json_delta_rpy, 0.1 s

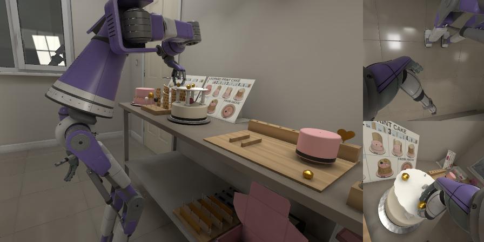R 434 103 1016, 0 0 -100, 52 -85 0, 21, tips 14 29 124, 24 65 125, 5 65 126, -10 43 56. L -192 225 534, -69 -61 -40, -40 -14 91, 96, tips 15 12 123, 21 -106 124, 4 -106 125, -13 -107 122. Base. Camera -232 -890 1079, 56 79 -24, 82 -57 6

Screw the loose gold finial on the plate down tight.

{"right": {"rotation": {"roll": 0.2, "pitch": 0.0, "yaw": 12.2}, "grip": 0.28, "thumb": {"thumb_x": 0.2, "thumb_y": -1.6, "thumb_z": 0.0}, "index": {"index_x": 0.1, "index_y": 1.1, "index_z": 0.0}, "middle": {"middle_x": 0.0, "middle_y": 2.4, "middle_z": 0.0}, "ring": {"ring_x": 0.0, "ring_y": -0.2, "ring_z": 1.3}}}
